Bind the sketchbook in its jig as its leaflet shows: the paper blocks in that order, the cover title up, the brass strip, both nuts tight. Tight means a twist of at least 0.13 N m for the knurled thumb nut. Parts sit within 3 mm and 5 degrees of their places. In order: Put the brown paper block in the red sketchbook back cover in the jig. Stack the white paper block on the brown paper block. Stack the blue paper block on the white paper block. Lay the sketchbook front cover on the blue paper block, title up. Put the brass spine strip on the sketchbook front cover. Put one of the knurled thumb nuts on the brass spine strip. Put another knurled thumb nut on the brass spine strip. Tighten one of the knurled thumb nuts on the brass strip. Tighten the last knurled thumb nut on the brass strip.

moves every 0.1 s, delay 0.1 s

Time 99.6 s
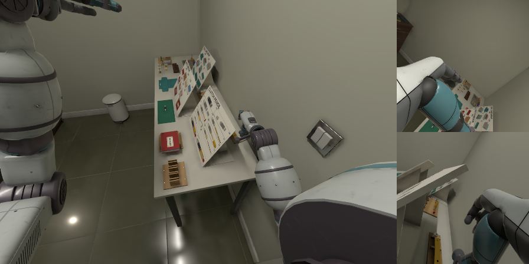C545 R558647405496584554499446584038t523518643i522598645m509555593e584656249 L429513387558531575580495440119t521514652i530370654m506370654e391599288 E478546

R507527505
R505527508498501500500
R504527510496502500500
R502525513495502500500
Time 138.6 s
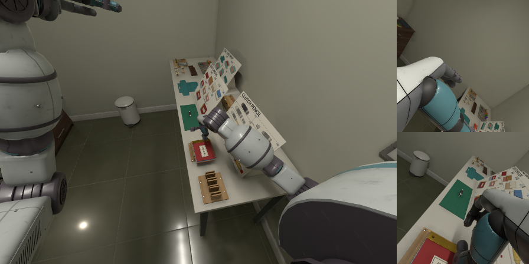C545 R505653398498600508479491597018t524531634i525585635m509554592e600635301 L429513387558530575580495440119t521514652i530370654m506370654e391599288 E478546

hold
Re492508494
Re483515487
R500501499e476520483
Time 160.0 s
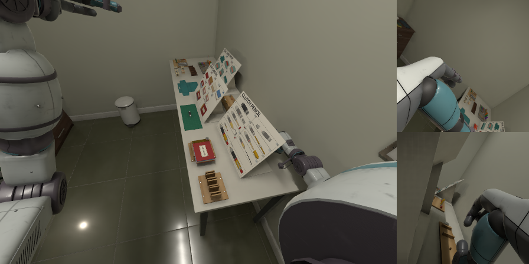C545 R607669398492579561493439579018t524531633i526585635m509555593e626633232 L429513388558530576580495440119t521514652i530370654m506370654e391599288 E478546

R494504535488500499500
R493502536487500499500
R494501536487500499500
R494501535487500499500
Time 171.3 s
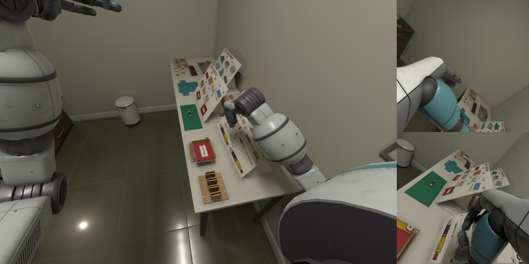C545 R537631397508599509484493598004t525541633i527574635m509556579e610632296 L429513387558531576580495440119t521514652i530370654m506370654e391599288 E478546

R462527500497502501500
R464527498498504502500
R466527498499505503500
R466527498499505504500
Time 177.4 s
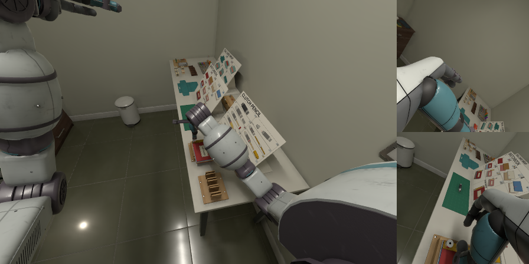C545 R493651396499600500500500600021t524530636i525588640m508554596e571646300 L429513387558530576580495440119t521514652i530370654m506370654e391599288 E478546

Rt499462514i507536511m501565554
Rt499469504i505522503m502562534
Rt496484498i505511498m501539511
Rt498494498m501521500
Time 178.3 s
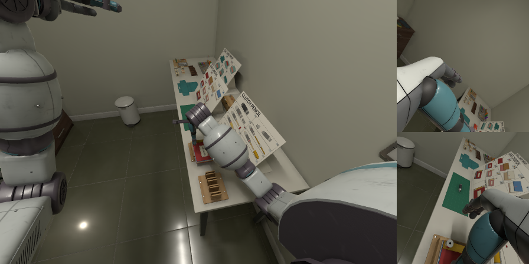C545 R493651396499600500500500600119t522487652i534630653m509630655e571646300 L429513387558530575580495440119t521514652i530370654m506370654e391599288 E478546

B503507493
B504510491
B504512489
B505515486
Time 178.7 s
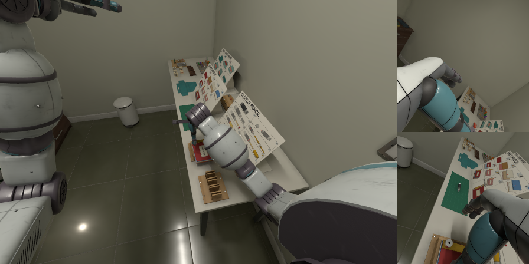C545 R493651396499600500500500600119t522487652i534630653m509630655e571646301 L429513387558530576580495440119t521514652i530370654m506370654e391599288 E478546

B506518483
B507520481
B508522479
B509525476
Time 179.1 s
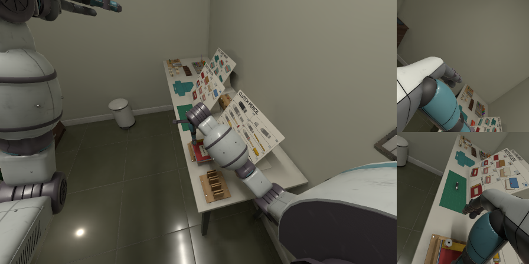C545 R493651396499600500500500600119t522487652i534630653m509630655e571646300 L429513387558530576580495440119t521514652i530370654m506370654e390599289 E478546

B510527474
B511529472
B512531471
B512533469
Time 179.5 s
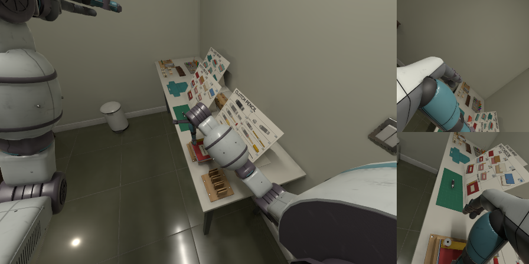C545 R493651396499600500500500600119t522487652i534630653m509630655e571646300 L429513387558530576580495440119t521514652i530370654m506370654e391599288 E478546

B513535467
B513536465
B514538464
B514539463
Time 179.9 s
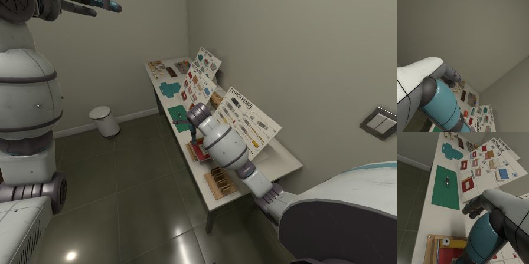C545 R493651396499600500500500600119t522487652i534630653m509630655e571646300 L429513387558530576580495440119t521514652i530370654m506370654e391599288 E478546

B515540462
B516540461
B516541460
B516542459
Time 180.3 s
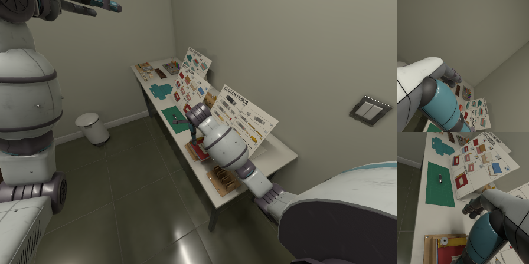C545 R493651396499600500500500600119t522487652i534630653m509630655e571646301 L429513387558530576580495440119t521514652i530370654m506370654e391599289 E478546

B516543459
B516543459
B516543459
B516542459
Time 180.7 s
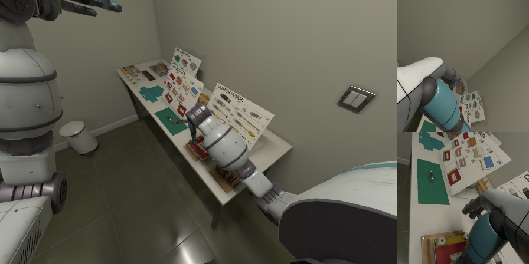C545 R493651396499600500500500600119t522487652i534630653m509630655e571646300 L429513387558530576580495440119t521514652i530370654m506370654e391599288 E478546

B516542460
B516542460
B516541460
B515540461
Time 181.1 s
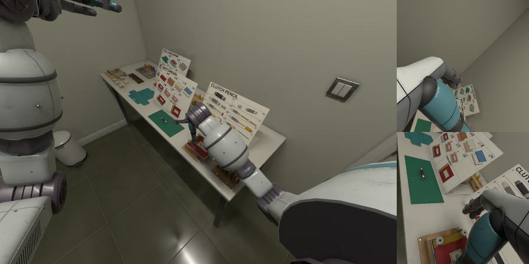C545 R493651396499600500500500600119t522487652i534630653m509630655e571646300 L429513387558531575580495440119t521514652i530370654m506370654e391599288 E478546

B515539463
B514538464
B514537465
B513536466
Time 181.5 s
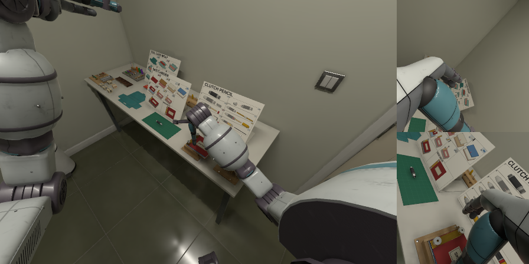C545 R493651396499600500500500600119t522487652i534630653m509630655e572646300 L429513387558530576580495440119t521514652i530370654m506370654e391599288 E478546

B513534468
B512532469
B511530471
B510528473
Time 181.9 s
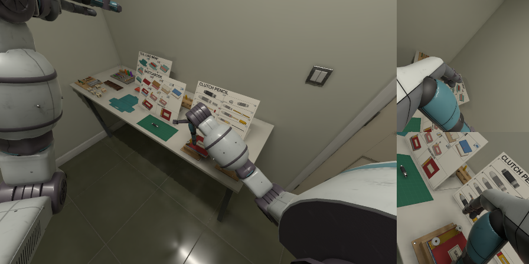C545 R493651396499600500500500600119t522487652i534630653m509630655e571646300 L429513387558530576580495440119t521514652i530370654m506370654e391599289 E478546

B509525476
B508523478
B507521480
B507519482
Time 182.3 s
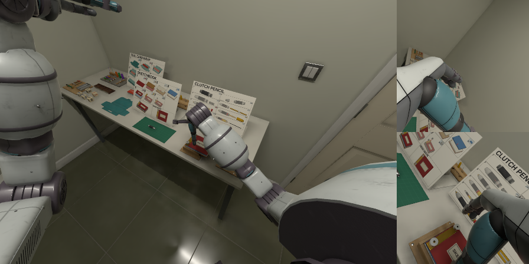C545 R493651396499600500500500600119t522487652i534630653m509630655e572646300 L429513387558530576580495440119t521514652i530370654m506370654e392599288 E478546

B506516485
B505513488
B503510490
B502508493
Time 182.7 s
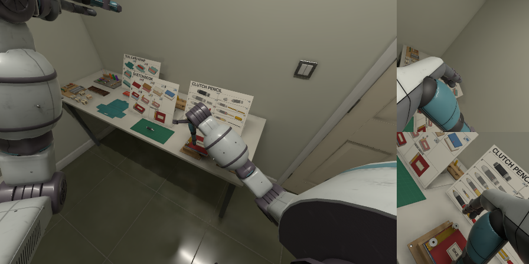C545 R493651396499600500500500600119t522487652i534630653m509630655e572646300 L429513387558530576580495440119t521514652i530370654m506370654e392599288 E478546

B502505495
hold
hold
hold
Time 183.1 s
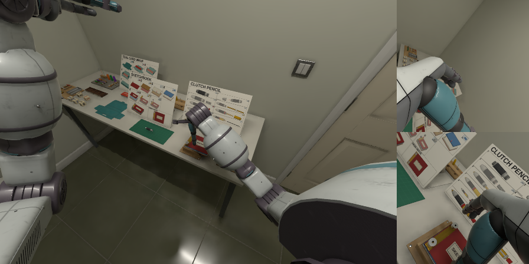C545 R493651396499600500500500600119t522487652i534630653m509630655e572646301 L429513387558530576580495440119t521514652i530370654m506370654e392600288 E478546

hold
hold
hold
hold
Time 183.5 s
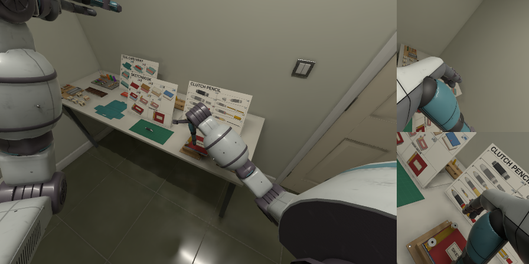C545 R493651396499600500500500600119t522487652i534630653m509630655e571646300 L429513387558530576580495440119t521514652i530370654m506370654e391599288 E478546

hold
hold
hold
hold
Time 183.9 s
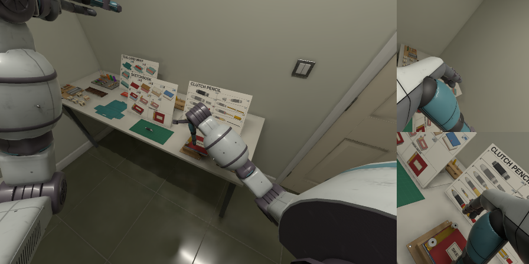C545 R493651396499600500500500600119t522487652i534630653m509630655e571646300 L429513387558530575580495440119t521514652i530370654m506370654e391600288 E478546

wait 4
R499500500500496500500t500509502i500493501m500496500
R499500500500492500500t500513502i500490501m500493500
R498501499500486500500t500515501i500488501m500490500
R497502499500481500500t499512500i500490500m500489500
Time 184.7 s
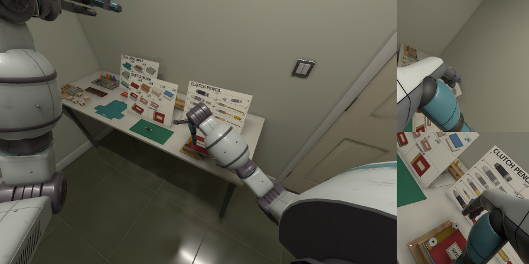C545 R493651396500600500494500600112t522493653i534623655m509627655e573645301 L429513387558530576580495440119t521514652i530370654m506370654e391599288 E478546

R496502499500477500500t499510500i500490500m500489500
R496501500500475501500t499510500i500489500m500489500
R496501500500473501500t500511500i500489500m500489500
R496501500500473501500t500511500i500489500m500489500
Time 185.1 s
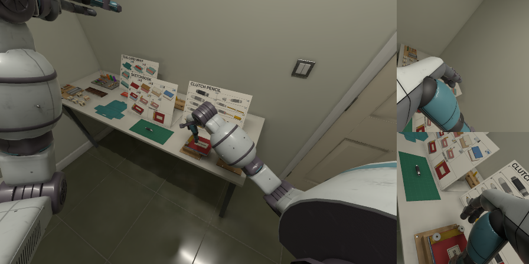C545 R491652396500600500465500594084t521508653i534610655m509614654e581642303 L429513387558530575580495440119t521514652i530370654m506370654e391600288 E478546

R496501500500474501500t500510500i500489500m500489500
R496502500499474501500t500509500i500489500m500489500
R495502499499473501500t500508500i500488500m500488500
R495501500499473501500t500508500i500488500m500488500
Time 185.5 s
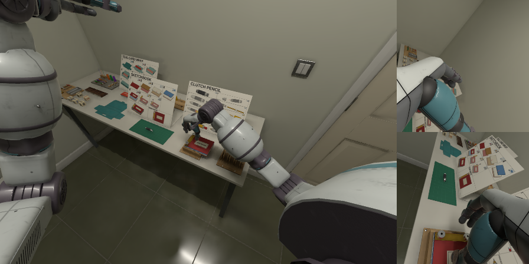C545 R490652395500600500434500575058t521520653i534597655m509600655e589636308 L429513387558530576580495440119t521514652i530370654m506370654e391600288 E478546

R496501500500474501500t500509500i500489500m500488500
R496501500500474501500t500509500i500495500m500489500
R496503499499474500500t500503500i500496500m500495500
R495502500499473501500t500504500m500497500
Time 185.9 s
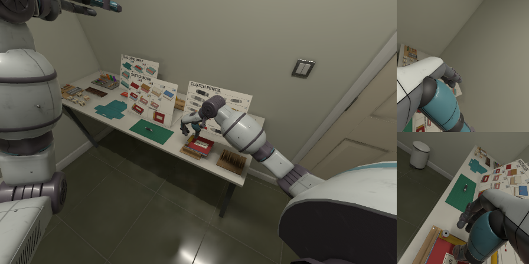C545 R488653395500600500411500546034t521530653i534583655m509585655e592630314 L429513387558530576580495440119t521514652i530370654m506370654e391599288 E478546

R495502500499473501500t501502499i500497499m500499499
R495501500499474500500t501508498i500496499m500496499
R495501499499474500500t500500499i500499500m500499500
R495501499499474500500t500503500i500499500m500498500
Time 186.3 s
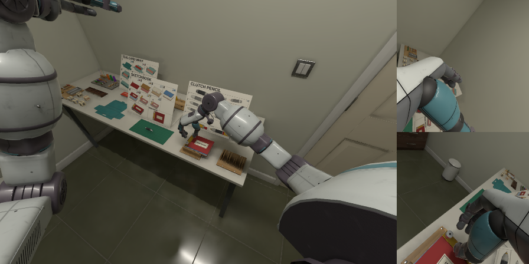C545 R486653395500600500401500511026t522534653i534580654m509582654e591625321 L429513387558530576580495440119t521514652i530370654m506370654e391600288 E478546

R495502499499473500500t500506499i499497499m500497499
R495501500500473500500t500499501i500502500m500501500
R495501500500474500500
R495502500499474500500m500503501
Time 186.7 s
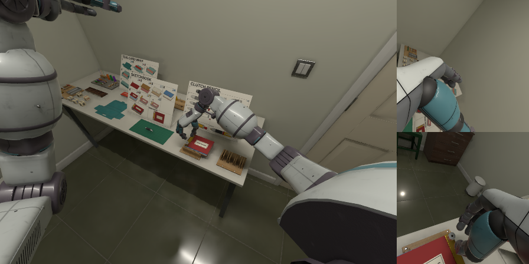C545 R484654395500600500404500473019t522539652i533578654m509579653e585621328 L429513387558530576580495440119t521514652i530370654m506370654e391599288 E478546

R495502499499474499500
R495501500500474499500
R495501499500474499500
R495501499499474499500
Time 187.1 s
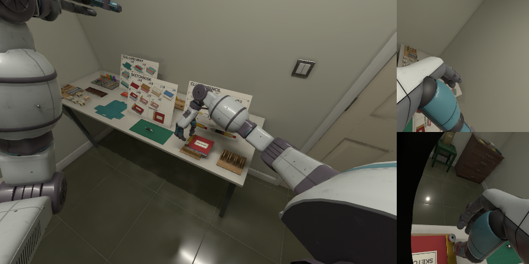C545 R482655394499600500419500441027t521534653i534582654m509582654e576617335 L429513387558531576580495440119t521514652i530370654m506370654e391599288 E478546

R495501499499474499500
R495501500500474500500e482479520
R495502500500475500500e488471522
R496501500500478499500e491469522
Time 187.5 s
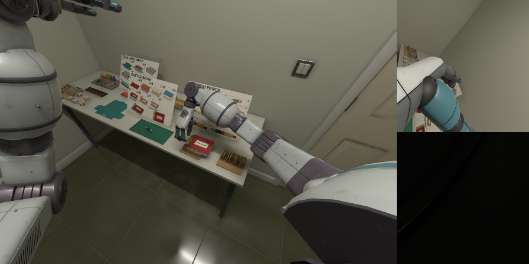C545 R481655394499600499446499416027t521534653i534582654m509582654e568611342 L429513387558530576580495440119t521514652i530370654m506370654e392599288 E478546

R497500499500483499500e492476516
R498501499500488499500
R499500500500494500500
hold
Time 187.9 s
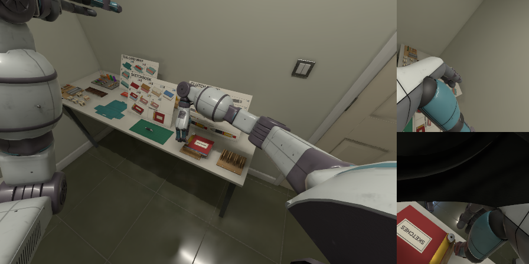C545 R479656394500600500470500404027t521534653i534582654m509582654e564601348 L429513387558530576580495440119t521514652i530370654m506370654e391599288 E478546

hold
hold
R502504499t500502500e503499500
R504509497t500505499i500499500m500498499e506501499
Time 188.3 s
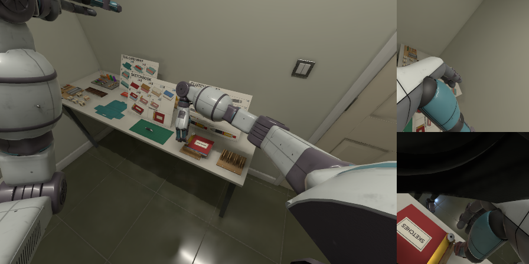C545 R479656394500600500471500404027t521534653i534582654m509582654e564601348 L429513387558530576580495440119t521514652i530370654m506370654e391599288 E478546

R507514496t500501500m500499500
R508517495t500502500i500499500
R506516497t500504499i500498500m500498500
R503515498t500499500i500499500m500499500
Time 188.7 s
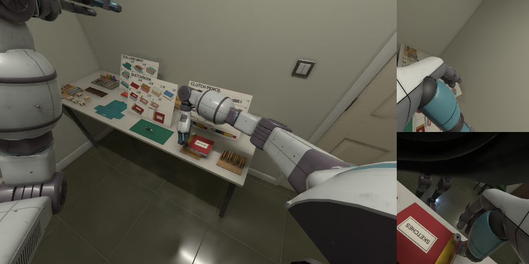C545 R482661392500600500471500404023t522537653i534581654m509581654e566602347 L429513387558530575580495440119t521514652i530370654m506370654e391600288 E478546

R501511500
R500508500
Rm500501500
hold
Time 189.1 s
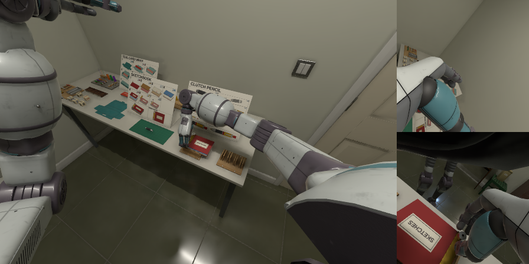C545 R482665392500600499471499404023t521536653i534580654m509580654e567604346 L429513387558530576580495440119t521514652i530370654m506370654e392599288 E478546

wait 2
R500499500500501500500t500501500i500499500m500499500
R500498499500502500500t500504500i500496500m500496500
R500498499500503500500
R500499500500506500500t500504500i500496500m500496500
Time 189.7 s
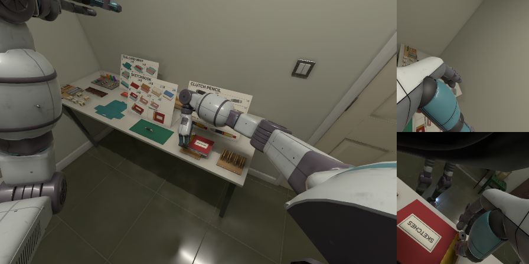C545 R482665392500600500469500405020t521538653i534578654m509578654e567604346 L429513387558530575580495440119t521514652i530370654m506370654e391599288 E478546

R500500501500521500500t500504500i500496500m500496500
R500501500500538500500t500502500i500499500m500499500
R501501499500549500500t501511497i499495498m500495498
R501500499500551501500t502520493i498491496m499492496e549515474
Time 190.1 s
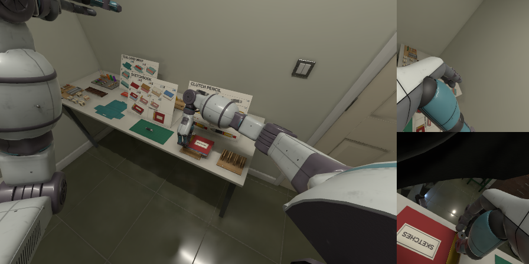C545 R482665392501600500445500417014t521541653i534575655m509575654e574607343 L429513387558530575580495440119t521514652i530370654m506370654e392600288 E478546

R501499499501551501500t503521492i498491496m499492496
R500499499501551502500t504520493i498490497m499493497
R499499499501549502500t504518494
R499499498501547502500t504520493i498488496m500493497
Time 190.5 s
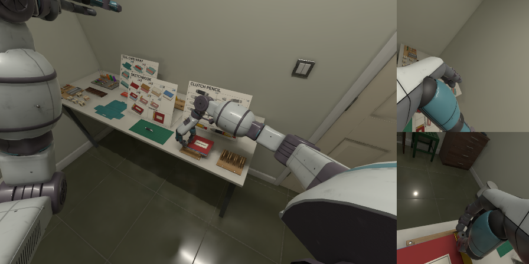C545 R482665392502600499404502473009t520544652i533574654m508572653e591612333 L429513387558530575580495440119t521514652i530370654m506370654e391599288 E478546

R499498498501546501500t504519494i498489497
R499499498501545501500t504517494i499490497m500494498
R498499499501545501500t504516495m500495498
R498499499502545501500t504515495i499491497
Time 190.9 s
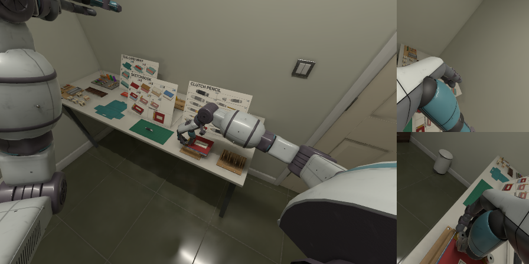C545 R482665391501600498407502536009t520544652i533574654m509572653e601617324 L429513387558530575580495440119t521514652i530370654m506370654e391599288 E478546

R498499498502547500500t504512496i498493497m500496498
R498499499502549500500t504511497i498493498m500497499
R498499499501550499500
R498499500501551499500
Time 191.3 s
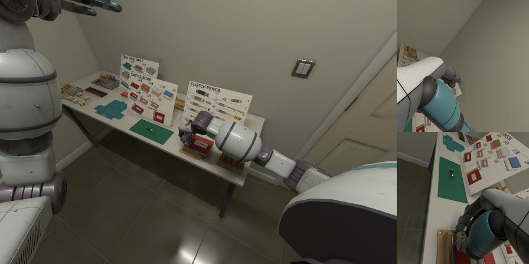C545 R482665391499600498448501585009t521543652i534574654m509572653e596628314 L429513387558530575580495440119t521514652i530370654m506370654e391599288 E478546

R498499500501551498500t503511497
R498499500501552498500t503510497i499494498
R498499500501551498500m500498499
R498500500501551498500t503509497e431512497
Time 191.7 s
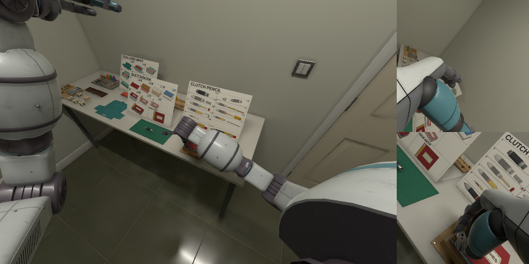C545 R482665391498600499524502597010t521543653i534574654m509572653e568643306 L429513387558530576580495440119t521514652i530370654m506370654e391599288 E478546

R498500500500544497500
R498499500500526497500
Rt503511497
Rt503512497i498493498m500496499
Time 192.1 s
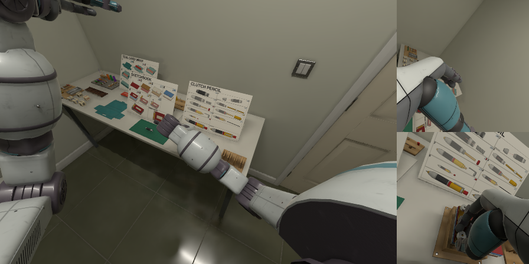C545 R482665391499600500566501575010t521543652i534574654m509572653e553644306 L429513387558530576580495440119t521514652i530370654m506370654e392599288 E478546

hold
Rt503510497i499494498m500497499
Rt503509498m500498499
Rt501505499i499496499
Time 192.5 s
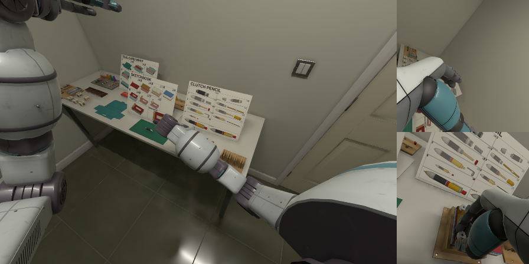C545 R481665391500600500567500574010t522543653i533574655m509572654e552644306 L429513387558530576580495440119t521514652i530370654m506370654e391599288 E478546

R500500501500499500500t500501500i499500500m500499500
R500500501500491500500t500500499i500501500m500501500
R501499500500473500500t500500499i500501500
R501498500500458501500t501500500i500501500m500502500e557492504
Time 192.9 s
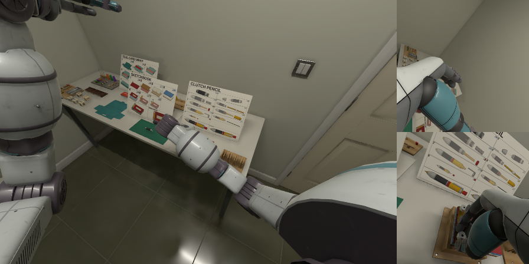C545 R481665392500600500564500577012t521541653i533575655m509573654e553644306 L429513387558530576580495440119t521514652i530370654m506370654e391599288 E478546

R502498500500450501500t500499500i500502500
R502498500499448501500t500497500i500504500m500504500
R501500499499448501500t500497500i500503500m500503500
R501499499499449502500e559471512
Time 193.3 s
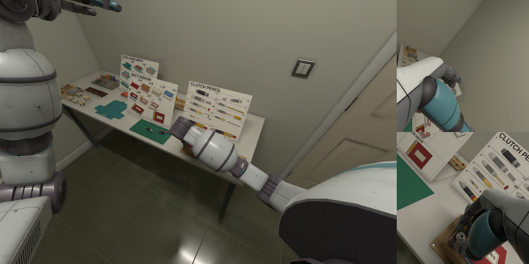C545 R481665392502600500506500600016t522540653i534577655m509575654e576639309 L429513387558530575580495440119t521514652i530370654m506370654e391600288 E478546

R501499499499449502500m500502500
R501498500499449502500
R501500501499451503500
R502500501498453503500t500499500
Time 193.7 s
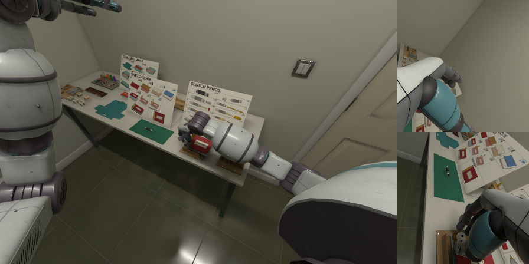C545 R482665391503600500439501579021t522537653i533579655m509578654e596627316 L429513388558530575580495440119t521514652i530370654m506370654e391600288 E478546

R501499501498454502500m500501501
R500499501498455502500
R500500501498455501500
R500500501498454501500e478490523
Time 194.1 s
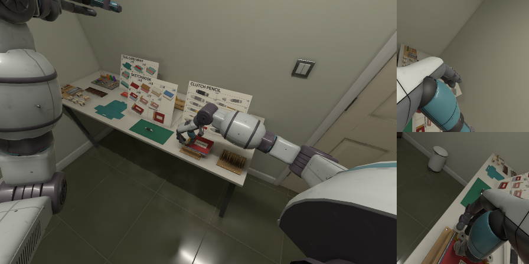C545 R482664391501600501404501527022t522537653i533579655m509580655e601615326 L429513388558530576580495440119t521514652i530370654m506370654e391600288 E478546

R499499502498452501500
R499500501498451500500
R498499501499449500500
R498500500499449500500
